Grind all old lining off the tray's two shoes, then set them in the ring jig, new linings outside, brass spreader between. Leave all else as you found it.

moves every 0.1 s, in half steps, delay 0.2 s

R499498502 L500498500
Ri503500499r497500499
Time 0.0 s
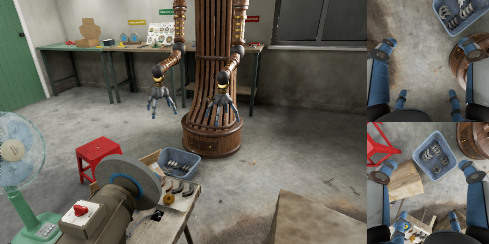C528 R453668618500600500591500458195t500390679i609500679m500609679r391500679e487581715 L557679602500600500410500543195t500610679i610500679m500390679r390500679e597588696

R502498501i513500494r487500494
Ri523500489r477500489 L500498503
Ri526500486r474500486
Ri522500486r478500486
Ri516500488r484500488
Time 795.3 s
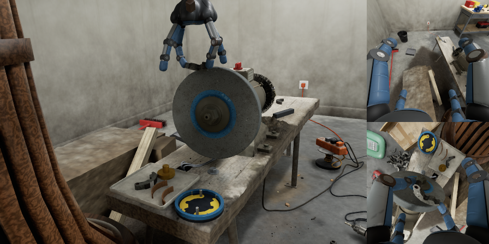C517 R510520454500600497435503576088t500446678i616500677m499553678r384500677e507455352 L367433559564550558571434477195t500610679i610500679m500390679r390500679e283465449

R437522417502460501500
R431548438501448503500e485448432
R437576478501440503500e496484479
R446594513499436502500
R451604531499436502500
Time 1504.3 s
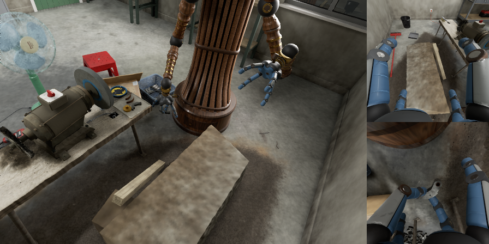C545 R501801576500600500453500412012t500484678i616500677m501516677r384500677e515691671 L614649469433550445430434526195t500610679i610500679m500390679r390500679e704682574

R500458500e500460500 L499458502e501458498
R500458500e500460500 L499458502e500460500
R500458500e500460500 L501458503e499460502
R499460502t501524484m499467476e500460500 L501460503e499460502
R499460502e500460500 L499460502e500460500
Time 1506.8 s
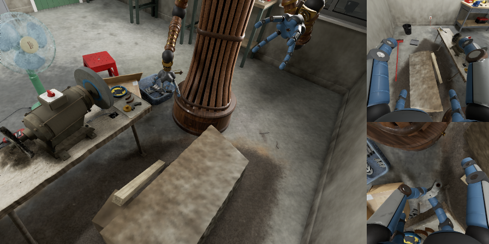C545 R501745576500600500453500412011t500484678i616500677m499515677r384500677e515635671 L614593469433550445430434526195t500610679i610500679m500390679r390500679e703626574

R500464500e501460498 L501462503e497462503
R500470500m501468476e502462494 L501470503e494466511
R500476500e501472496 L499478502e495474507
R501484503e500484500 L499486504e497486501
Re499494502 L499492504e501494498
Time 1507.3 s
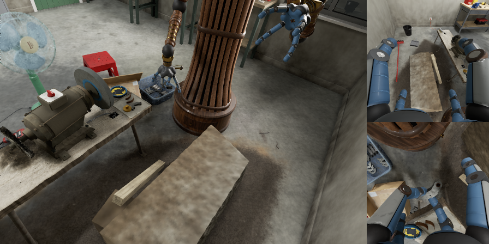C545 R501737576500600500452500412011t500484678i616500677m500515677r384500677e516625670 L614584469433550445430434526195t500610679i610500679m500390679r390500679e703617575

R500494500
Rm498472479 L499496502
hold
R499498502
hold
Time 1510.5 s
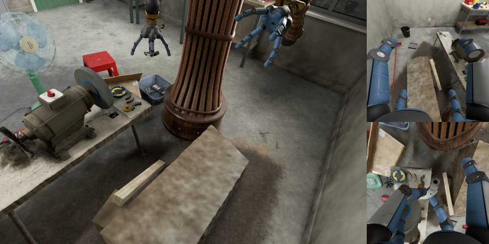C545 R467666555499600496519496402008t500486677i616500677m501513676r384500677e462613660 L577584448433551446429435527195t500610679i610500679m500390679r390500679e668616552

B528478502
B520484501
B511491501
hold
hold
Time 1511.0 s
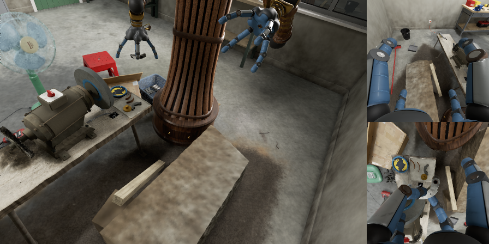C545 R453665543498600496520496402008t500486677i616500677m501513676r384500677e447613649 L566584436433550445430434526195t500610679i610500679m500390679r390500679e655616543

hold
hold
hold
hold
hold
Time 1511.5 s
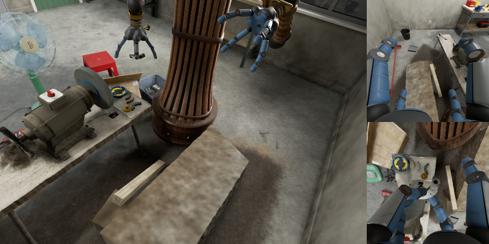C545 R454664543498600495520496402008t500486677i616500677m501513676r384500677e447613648 L566584437433550445430434526195t500610679i610500679m500390679r390500679e655616543

hold
hold
hold
B504496500
B514488500
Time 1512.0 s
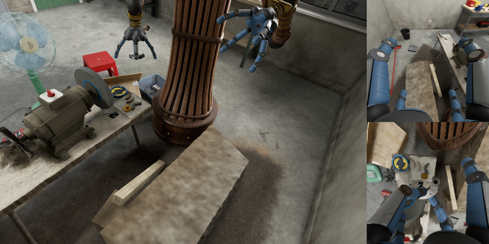C545 R453664543498600495520496402008t500486677i616500677m501513676r384500677e447613648 L566583437433550445430434526195t500610679i610500679m500390679r390500679e655616543

B526478500
Rt501523484m495472480 B534472499
Rt501523484 B534472498
Rt501523484 B526478499
Rt501523483 B512490501
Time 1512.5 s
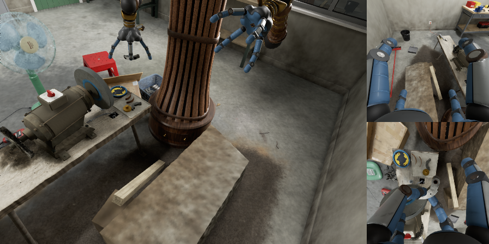C545 R441664535498600495520495402008t500486677i616500677m501513676r384500677e434614637 L553582429433550445430434527195t500610679i610500679m500390679r390500679e641616532

Rt501523483
Rt501523483
Rt501523484
Rt501523484
Rt501523484
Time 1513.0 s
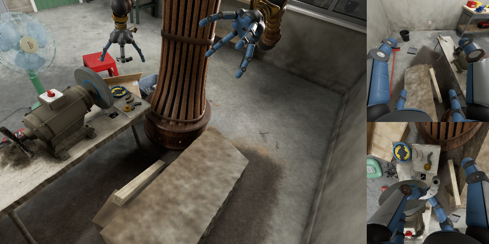C545 R438663531497600495520495402008t500486677i616500677m500513676r384500677e431614634 L551582425433549445430434526195t500610679i610500679m500390679r390500679e639616531

Rt501523484
Rt501523484
Rt501523484
Rt501523484
Rr494500496
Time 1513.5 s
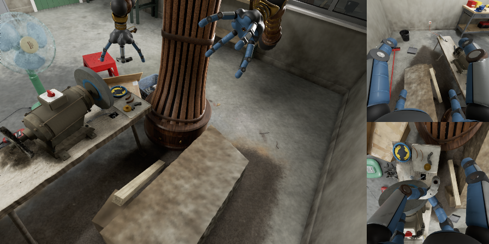C545 R437664530498600495520496402008t500486677i616500677m500513676r384500677e431614634 L549583424433550445430434526195t500610679i610500679m500390679r390500679e639616530

Rt500515491r493500495
Rr492500495
Rr489500494
Rm496473481r488500493
Rm497474482r490500493
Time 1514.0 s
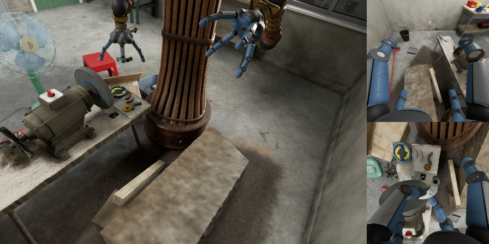C545 R437664531498600495520496402008t500485678i616500677m500512676r378500673e431614634 L549583424433550445430434526195t500610679i610500679m500390679r390500679e639616530

Rt500510494r492500494
Rr492500494
hold
hold
hold
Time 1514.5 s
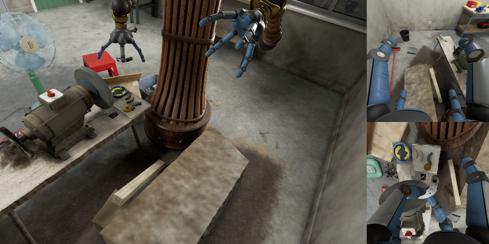C545 R437664531498600495520496402007t500482679i616500677m497509674r363500663e431614634 L549583424433550445430434526195t500610679i610500679m500390679r390500679e639616530

hold
R502502494
R502504494
hold
hold
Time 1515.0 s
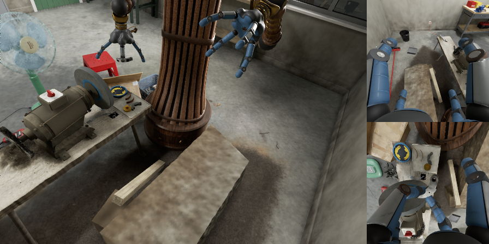C545 R437664530498600495520496402007t500481679i616500677m497508674r361500662e431614633 L549583424433550445430434526195t500610679i610500679m500390679r390500679e639616530

R503500499
Rt500503498i526500483m502498499r493500496
Rt500511495i525500484m503496498r496500498
Rt500518490i515500491m503486491r502500502
Rt500521487i494500504m502480486r508500507
Ri492500505m502478485r509500507
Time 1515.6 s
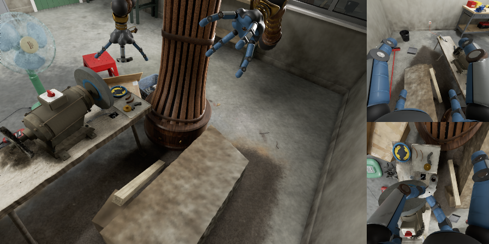C545 R437664530498600495520496402008t500482679i638500664m498510675r358500661e431614634 L549583424433550445430434526195t500610679i610500679m500390679r390500679e639616530

Rt500519488i492500505r506500504
Ri492500505r505500504
Ri492500505r505500503
Ri491500505r506500504
Ri492500504r505500503
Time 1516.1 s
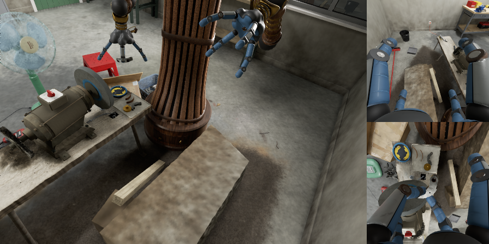C545 R437664530498600495520496402007t500483679i624500673m498510675r369500670e431614634 L549583424433550445430434526195t500610679i610500679m500390679r390500679e639616530

Rm501478485r505500503
R502504494502498501500
R503526469506484507500
R504554437513468511500
R504568420517462513500
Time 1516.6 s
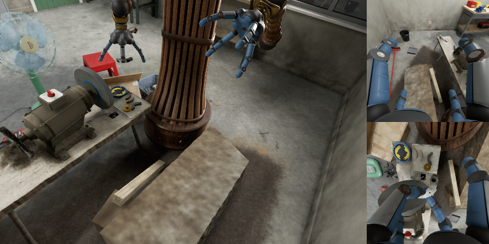C545 R437667528496600497525498403007t500482679i617500677m497509675r376500674e430616630 L549583425433550445430434526195t500610679i610500679m500390679r390500679e639616530

R504570420517462513500
R495568432515464512500
R483566447511470511500e491512443
R469556469506482507500e484500479
R454544491503492503500
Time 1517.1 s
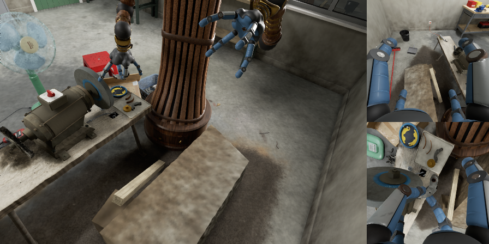C545 R435685510486599508555515418007t500483679i617500677m497509675r376500674e430625605 L549583424433550445430434526195t500610679i610500679m500390679r390500679e639616530

R452536503499498502500t501518489i499500500m501478484r502500501
R457530507
R467522507
R477516504
R489510500
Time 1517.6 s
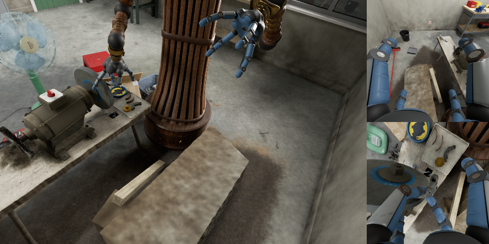C545 R424695511484598509557516420007t500482679i616500677m497509674r377500675e427623606 L549583424433550445430434526195t500610679i610500679m500390679r390500679e639616530

hold
R501500498
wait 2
Rm500477483r502500500
hold
Rt501518489r502500501
Rt501518489r505500502
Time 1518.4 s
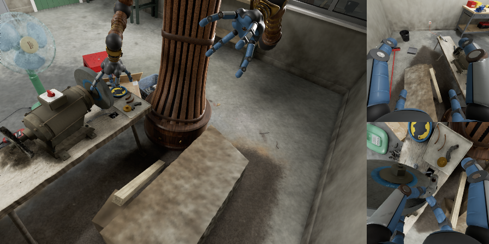C545 R422695511484598509557516420007t500482679i616500677m497509674r380500675e426623607 L549583424433550445430434526195t500610679i610500679m500390679r390500679e639616530

R500502496
R498502493
R498502493
hold
hold
hold
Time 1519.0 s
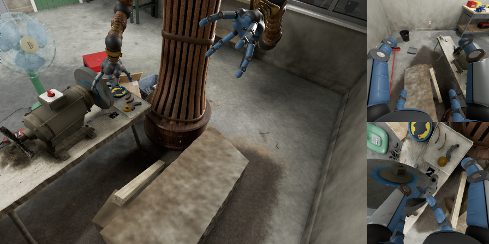C545 R422696510484598509557516420007t500482679i616500677m497509674r385500677e427623606 L549583424433550445430434526195t500610679i610500679m500390679r390500679e639616530

hold
R500500496
R500500494t501517490
R500502496
hold
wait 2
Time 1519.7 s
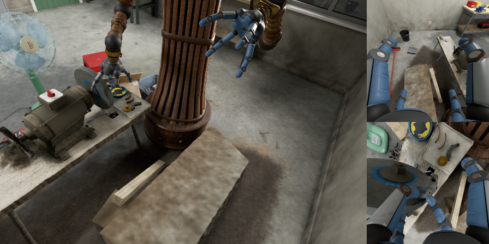C545 R421696510484598509557516420007t500482679i616500677m497509674r385500677e427623606 L549583424433550445430434526195t500610679i610500679m500390679r390500679e639616530

hold
R500500496
R500500494
hold
R500502496
hold
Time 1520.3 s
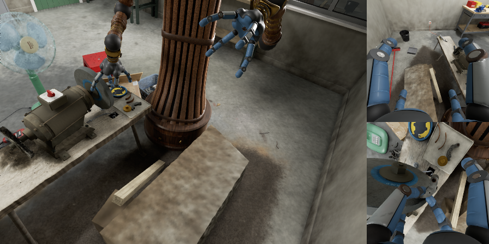C545 R422695509484598509557516420007t500482679i616500677m497509674r385500677e427624605 L549583425433550445430434526195t500610679i610500679m500390679r390500679e639616530

hold
hold
R496500494
hold
R496502494
hold
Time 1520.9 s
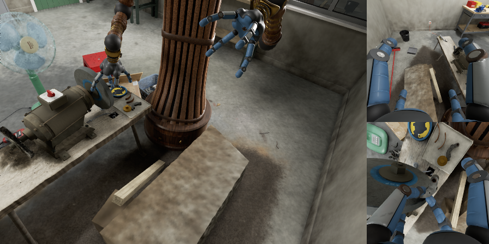C545 R422695509484598509557516419007t500482679i616500677m496509674r385500677e427624605 L549583425433550445430434526195t500610679i610500679m500390679r390500679e639616530

hold
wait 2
R502500505t501517490m501476483
R506500513
R507500511
hold
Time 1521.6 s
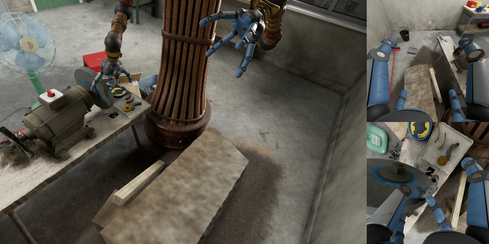C545 R422695510484598509557517419007t500482679i616500677m496509674r385500677e427623606 L549583424433550445430434526195t500610679i610500679m500390679r390500679e639616530

R503500499
hold
hold
R533480491501496503500
R558454481504492501500e502504484
R544430480505482491500e495502479
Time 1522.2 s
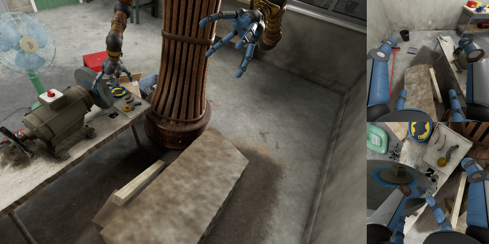C545 R423695511484598509557517420007t500482679i616500677m496509674r385500677e427623606 L549583424433550445430434526195t500610679i610500679m500390679r390500679e639616530

R509416482507472481500e489498483
R470412489508468473500e483496489
R446418491506466468500e475492486
R432432488505470470500e451482484
R418460478506480479500e424468476
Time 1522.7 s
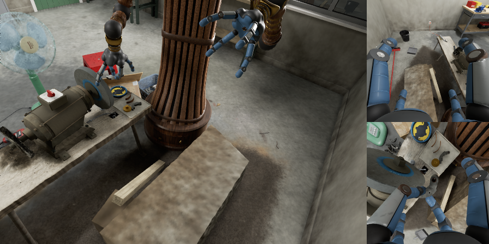C545 R426674508496599511576510435007t500482679i616500677m496509674r385500677e424623600 L549583424433550445430434526195t500610679i610500679m500390679r390500679e638616530

R405486469507490488500e395448474
R401500463507496494500e397442472
R399504462506500496500e422452469
R397510462505502498500
R397512462505502498500
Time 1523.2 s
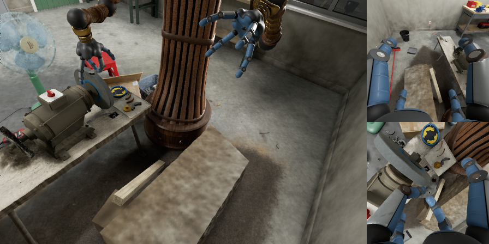C545 R403667501511598517585500447007t500482679i616500677m496508674r385500677e401612589 L549583424433550445430434526195t500610679i610500679m500390679r390500679e639616530

R403516464505500498500e429438463
R413522470504500500500e419422470
R445532482502502501500e448446485
R479540492
R500530489
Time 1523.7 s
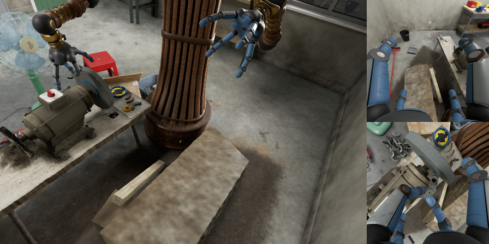C545 R377670492514596522585500447007t500482679i616500677m496508674r385500677e384597577 L549583424433550445430434526195t500610679i610500679m500390679r390500679e639616530

R500512477
R495504468
R488502468
R481504471499500502500
R475504476
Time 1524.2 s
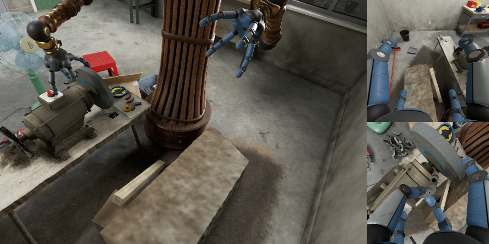C545 R376675487515596522584500446007t500482679i616500677m496508674r395499681e384595571 L549583425433550445430434526195t500610679i610500679m500390679r390500679e639616530

R474500484
R478494492t501517490m501476482
R485476499
R490460505
R475470521
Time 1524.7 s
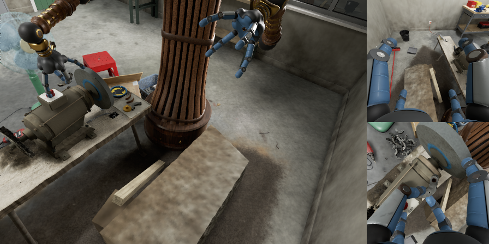C545 R370674483514597522584500446007t500482679i616500677m496508674r386500678e382592567 L549583424433550445430434526195t500610679i610500679m500390679r390500679e639616530

R459492536
R468504529
R488504510
hold
hold
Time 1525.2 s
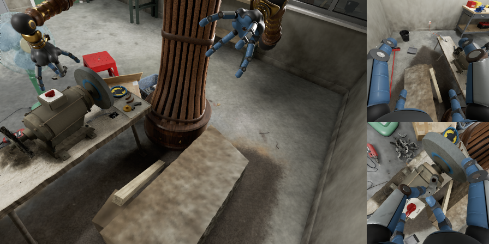C545 R363669489514597521584500446007t500482679i616500677m496508674r385500677e379590573 L549583425433550445430434526195t500610679i610500679m500390679r390500679e639616530

hold
hold
hold
hold
hold
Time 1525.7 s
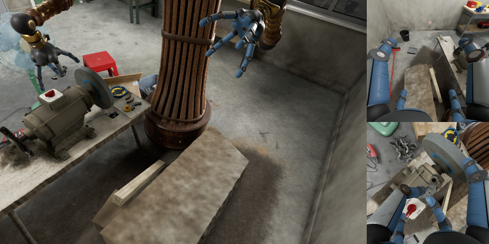C545 R363669489514597521584500446007t500482679i616500677m496508674r385500677e379590573 L549583424433550445430434526195t500610679i610500679m500390679r390500679e639616530

hold
hold
hold
hold
R501516498
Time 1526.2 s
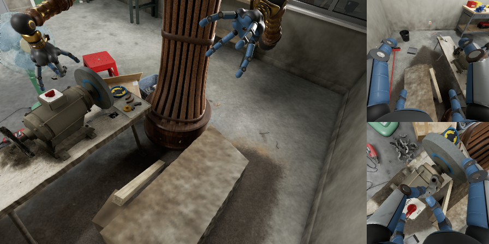C545 R363669489514597522584500446007t500482679i616500677m496508674r385500677e379590573 L549583424433550445430434526195t500610679i610500679m500390679r390500679e639616530

R501532496
R505532491
R508520484
R512508479
R517502477
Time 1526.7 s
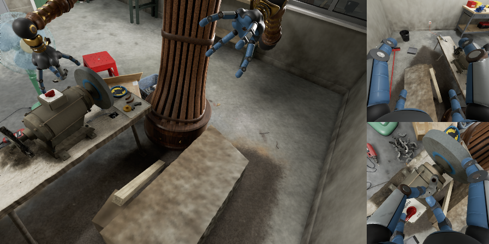C545 R363675488514597522584500446007t500482679i616500677m496508674r385500677e380591570 L549583424433550445430434526195t500610679i610500679m500390679r390500679e639616530

R523500479e509508488
R529500481
R533502485
R536500490
R534496495
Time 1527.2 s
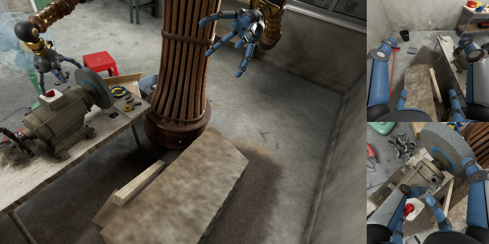C545 R368675484514597522582501443007t500482679i616500677m496508674r385489677e382593568 L549583424433550445430434526195t500610679i610500679m500390679r390500679e638616530

R523490500
R508472501
R497454497
R495466496
hold
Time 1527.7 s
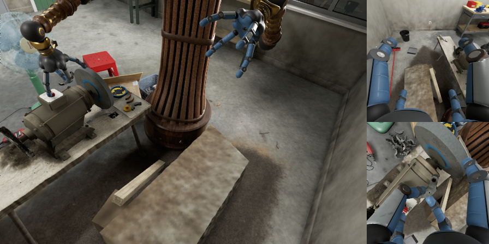C545 R372671483513597521584500446007t500482679i616500677m496508674r384500677e382592569 L550583424433550445430434526195t500610679i610500679m500390679r390500679e639616531

R501500498
hold
hold
hold
R553498524497500501500
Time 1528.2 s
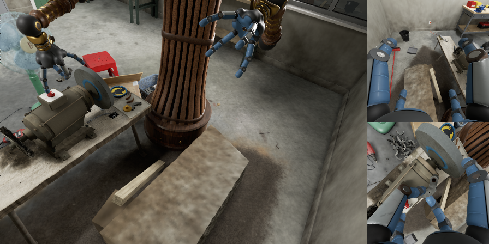C545 R372668483514597522584500446007t500482679i616500677m496508674r384500677e381592569 L549583424433550445430434526195t500610679i610500679m500390679r390500679e639616531

R603494549494500504500e521534582
R627494560493500506500e521530593
R626494562494500504500e526528586
R627496560495500502500e514512578
R626500557495500502500e511504568
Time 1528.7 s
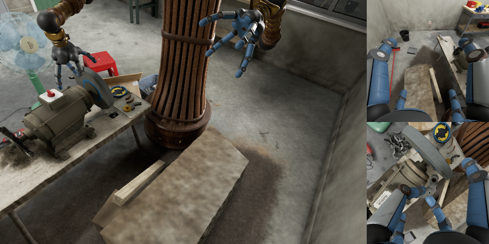C545 R392666493510598517584501446007t500482679i616500677m496508674r384500677e386599586 L549583425433550445430434526195t500610679i610500679m500390679r390500679e639616531

R621514554497506509500m502476481e524516556
R616534543498516516500e540532541
R600564524497528525500
R576586509496534533500
R545590504497532531500
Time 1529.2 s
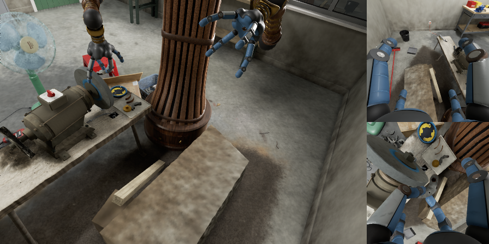C545 R424671507500599511579507439006t500482679i616500677m497508674r384500677e395606597 L549583425433550445430434526195t500610679i610500679m500390679r390500679e639616530

R517582506495526524500
R481564510498514512500
R459546513e481484527
R458532510500500500500e476478525
R470520506
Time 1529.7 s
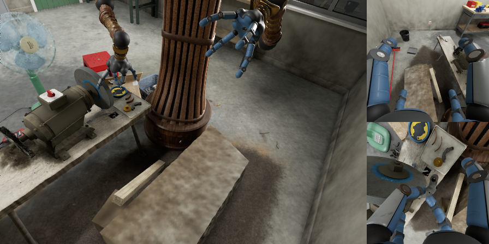C545 R428692510481598510560519422006t500482679i616500677m497508674r384500677e402611597 L549583424433550445430434526195t500610679i610500679m500390679r390500679e639616530

R486510503
hold
hold
hold
hold
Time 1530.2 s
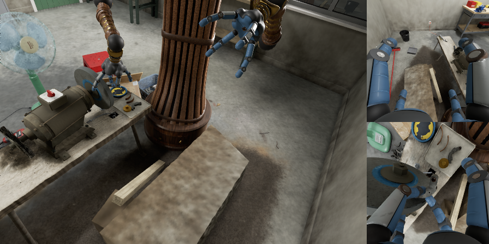C545 R422696511481598509560519422006t500482679i616500677m497508674r384500677e401610599 L549583424433550445430434526195t500610679i610500679m500390679r390500679e639616530

hold
hold
hold
hold
hold
